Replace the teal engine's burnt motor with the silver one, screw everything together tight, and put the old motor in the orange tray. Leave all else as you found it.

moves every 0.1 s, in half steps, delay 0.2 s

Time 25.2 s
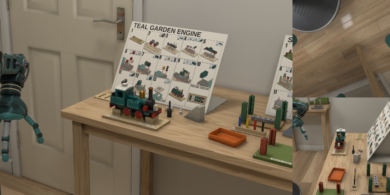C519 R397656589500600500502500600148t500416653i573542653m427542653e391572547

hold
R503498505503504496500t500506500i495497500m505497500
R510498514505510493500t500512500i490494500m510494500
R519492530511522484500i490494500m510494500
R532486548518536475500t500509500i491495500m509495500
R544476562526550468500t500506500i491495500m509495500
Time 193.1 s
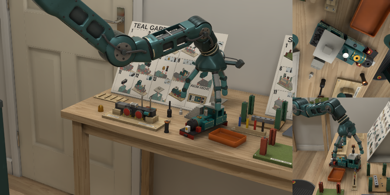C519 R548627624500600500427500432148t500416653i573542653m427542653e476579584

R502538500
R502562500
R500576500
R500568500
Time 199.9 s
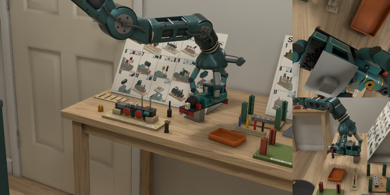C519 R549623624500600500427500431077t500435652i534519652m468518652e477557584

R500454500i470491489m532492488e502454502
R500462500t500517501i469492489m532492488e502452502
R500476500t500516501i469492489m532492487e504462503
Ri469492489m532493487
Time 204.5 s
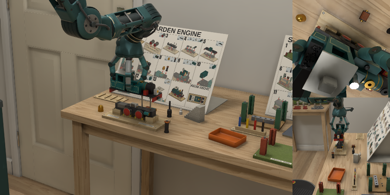C519 R484624644500600500585500447077t500434652i534519652m468518652e452561588

Rt501514501i469494489m532493488
Rt501514501i468494489m532493488
Rt501514501i468494489m532493488
Rt501514501i469495489m531493488
Rt501514500i469495489m531493488
Rt501514501i469495489m532493488
Rt501514501i468494489m532493488
Rt501514501i468494489m532493488
Rt501514501i469495489m531493488
Rt501514500i469495489m531493488
Rt501514501i469495489m531493488
Rt501514501i468494489m532493488
Rt501514501i468494489m532493488
Rt501514501i469495489m532493488
Rt501514500i469495489m531493488
R500498500t501514500i469495489m531493488
R500500500t501514501i468495489m532493488
R500502500t501514501i468494489m532493488
R500502500t501514501i468495489m532493488
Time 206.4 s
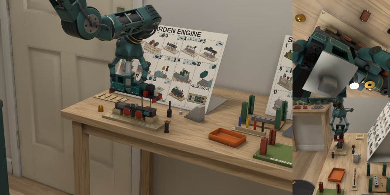C519 R484624644500600500585500447077t500434652i534519652m468518652e452561588

R500502500498500498500t501514500i469495489m531493488
R500502500t501514500i469495489m531493488
R500504500t501514501i468495489m531493488
R500508500t501514501i468494489m532493488
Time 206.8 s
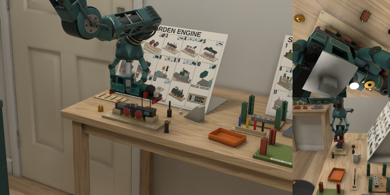C519 R484625644500600499585499447077t500434652i534519652m468518652e452561588

R500510500t501514501i468495489m532493488
R500510500t501514501i469495489m531493488
Rt501514501i469495489m531493488
Rt501514501i469495489m531493488
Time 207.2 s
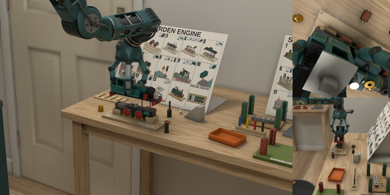C519 R484627644500600499585499447077t500434652i534519652m468518652e452561589

Rt501514501i468495489m532493488
R500498498t501514501i468494489m531493488
Rt501514501i468495489m531493488
Rt501514501i469495490m531493488
Rt501514501i469495490m531493489
Rt501514501i469495489m531493488
R500502500t501514501i468495489m531493488
R500508500t501514501i468495489m531493488
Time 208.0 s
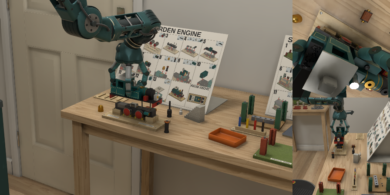C519 R484628644501600499585499447078t500434652i534519652m468518652e452561589

R500514500t501514501i469495489m531493488
R500518500t501514500i469495489m531493488
R500518500t501514501i469495490m531493488
R500518500t501514501i468495489m531492488
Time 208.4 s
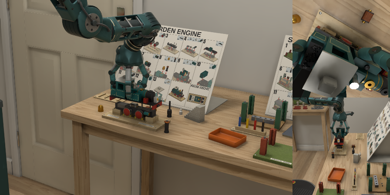C519 R484631644500600499585499447078t500434652i534519652m468518652e452560589

R500516500t501514501i468495489m532492488
R498518498t501514501i468495489m531493488
R500514498t501514500i469495489m531493488
R500512500t501514500i469495489m531493488
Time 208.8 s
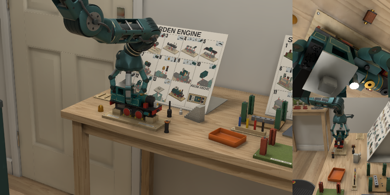C519 R484635644501600499585499447077t500434652i534519652m468518652e453560590

R500506500t501514501i469495490m531492488
Rt501514501i468495489m531492488
Rt501514501i469495490m531493489
Rt501514501i470496491m531493489
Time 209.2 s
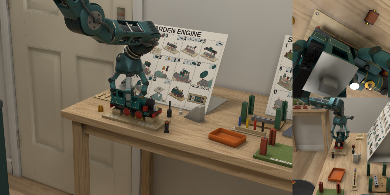C519 R484637644500600499585499447077t500434652i534519652m468518652e454559590

Rt501514501i470496491m530493489
Rt501514501i469495490m531493488
Rt501512501i472494491m527492490
Rt501506501i486496497m514495496
Rt500499500i500500501m500500501
Ri501500500m499500500
Rt500499500i501501500m499501500
Rt500498500i501501500m499501500
Rt500497500i502501500m498501500
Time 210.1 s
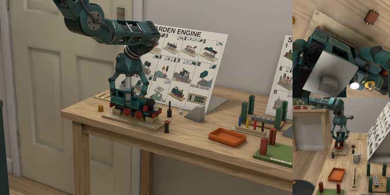C519 R484637644501600499585499447082t500432652i536521652m466519652e453559590

Rt500493500i512507500m487507500
Rt500491500i524514499m478513500
Rt500488500i525514499m475514500
Rt500492501i519511499m480512499
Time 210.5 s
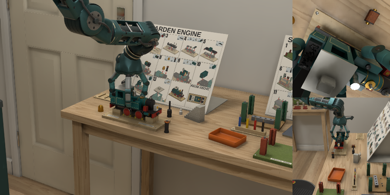C519 R484637644501600499585499447102t500425652i546527653m456525653e453559590

Ri515509500m485509500
Rt500498501i508504501m489507500
Rt500498500i507504500m492505500
Rt500497500i504502500m494504500
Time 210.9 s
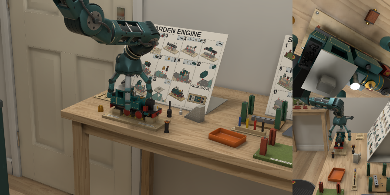C519 R484637644501600499585499447143t500417653i569540652m433539653e453559590

hold
Rt500502500i499499500m501500500
R500488500t500511500i493496500m507496500
R500472500t500513500i489494500m510494500
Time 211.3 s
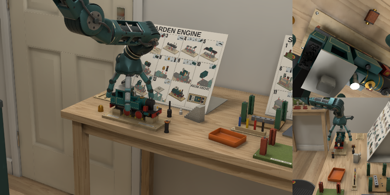C519 R484637644501600499585499447148t500415653i573542652m427542653e453559590

R500450500t500511500i490494500m509495500
R498432502t500508500i490494500m509495500
R486426508i490494500m509495500
R473434518500502500500t500505500i490494500m509495500
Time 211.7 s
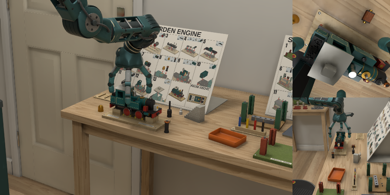C519 R484628644501600499585499447124t500429653i560535653m439535653e452561589

R454456531500504502500t500505500i490494500m509495500
R438478544500506502500t500507500i490494500m509495500
R433510547500508500500t500508500i490494500m509495500
R436538542500510500500t500509500i490494500m509495500
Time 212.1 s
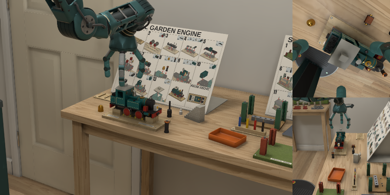C519 R475618650500600499583499445102t500436653i548528653m449529653e447562590

R443564535502510502500t500509500i490494500m510494500
R450576532502510502500t500508500i490494500m510494500
R457582527502510500500t500508500i489494500m510494500
R466580523502508498500t500509500i489494500m511494500
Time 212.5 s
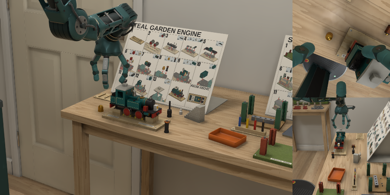C519 R463629657500600499579500439078t500447653i537521653m460523653e442563592

R477568514t500512500i489494500m511494500
R491548507502502500500t500512500i495497500m512493500
R498526502t500513499i495497499m506497499
Rt500514499m505497499
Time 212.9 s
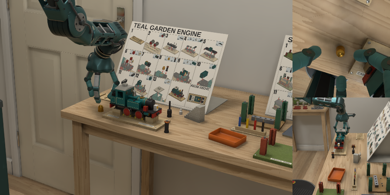C519 R458643661500600499577499436051t500459653i525515653m473516653e441561596

Rt500503499m503498499
Rt500505498i490494497m511494497
Rt500503500i499499500m501499500
Rt500504501i500500501
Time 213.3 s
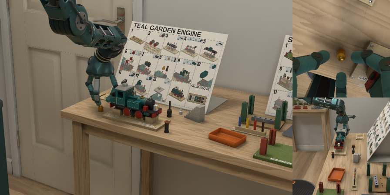C519 R458644661500600500577500436037t500469652i522513652m479512652e442561596

hold
Rt500501500i498499500m501499500
Rt500502500i501501501m499501501
R500508500i501501500
R498518502
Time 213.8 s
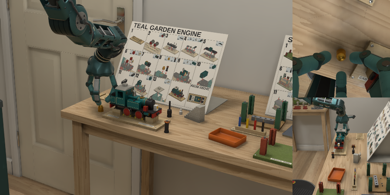C519 R458644661500600500577500436032t500473652i520512652m480512652e442561596

R497526504
R499526504
R500518500
hold
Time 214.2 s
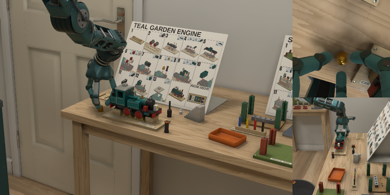C519 R457649661500600500577500436034t500474653i522513652m478513653e443559599

hold
hold
R500500500
Rt500504500i497499500m504498500
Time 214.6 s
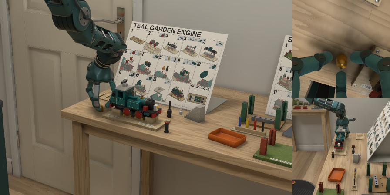C519 R457649661500600500577500436034t500474653i522513652m478513653e443559599

Rt500505500i496498500m505497500
Rt500505500
Rt500505500i496498500m505497499
Rt500505500i496498500m505497500
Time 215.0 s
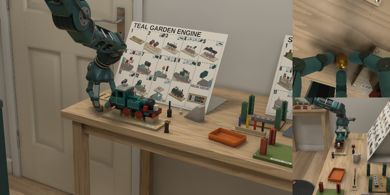C519 R457650661500600500577500436026t500479653i519511652m482510653e443559600

Rt500505500i496498500m505497500
Rt500505500i496498500m505497500
Rt500505500i496498500m505497500
Rt500501500i499500500m502499499
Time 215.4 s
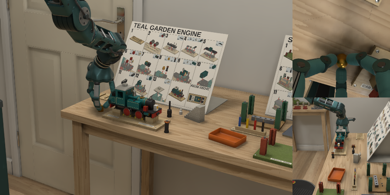C519 R457649661500600500577500436016t500484653i515509653m487508653e443559600

Rt500504498i494497497m507496496
Rt500508495i489494493m512493492
Rt500511494i486492492m515491491
Rt500507496i491495495m510494494
hold
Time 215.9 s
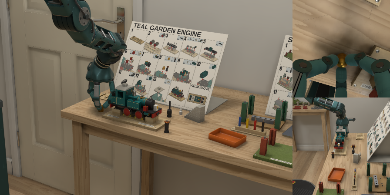C519 R457650661500600500577500436012t500486652i514508652m488507652e443559599

hold
R500482500
R500460500
R500430500
R500406498
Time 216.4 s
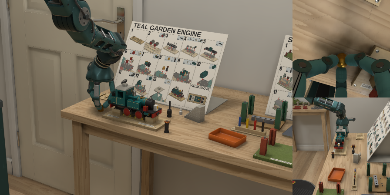C519 R457647661500600500577500436012t500486652i514508652m488507652e442561597

R507392493500498500500t500509496i489494494m512493493
R519392485500494500500t500510495i488493493m513492492
R542408471498490502500i487493493m514492492
R562426456498484502500
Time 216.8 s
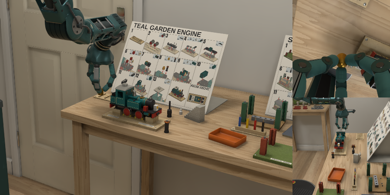C519 R458628660500600501577500437012t500486652i514508652m488507652e440564591

R580448445498478502500
R590470438498474502500
R596496439498470502500
R595514443498468502500
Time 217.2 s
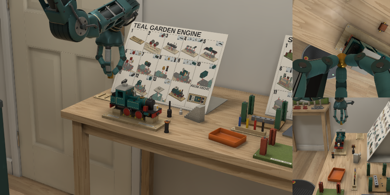C519 R471614651500600500585500447012t500486652i514508652m488507652e447562590

R588526450498468502500
R574532460498470502500
R547536475500468500500
R522538488500464500500
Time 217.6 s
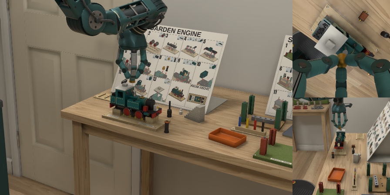C519 R490618640498600499594501466012t500486652i514508652m488507652e459556591

R505530495500454500500
R500516498500444500500
R500506500500430500500
R500502500500416500500
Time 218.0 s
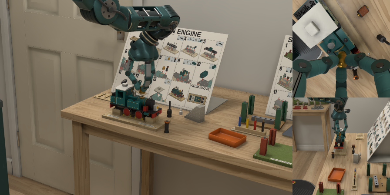C519 R494624637498600499600502495012t500486652i514508652m488507652e465549596

R500500502502410500500
R500498500502408502500
R500498500502406502500
R500498500500406500500
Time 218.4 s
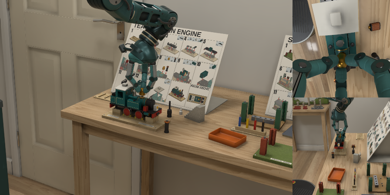C519 R495625637498600499586502551012t500486652i514508652m488507652e468541605

R498500500500406500500
R498500500502408500500
R500500500502412502500
R500500500500418502500
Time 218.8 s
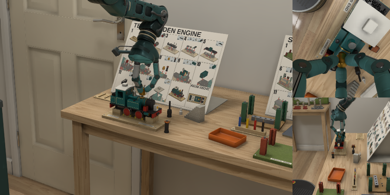C519 R495625637498600499536502593012t500486652i514508652m488507652e462544607

R500498500500436500500
R498500500500456500500
R500500500500478500500
R500500500t500507497i491495496m509495495
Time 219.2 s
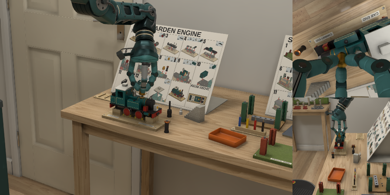C519 R495625637498600498485501599012t500486652i514508652m488507652e455551604

hold
hold
R502502500502500498500t500507497
R502504502503500496500
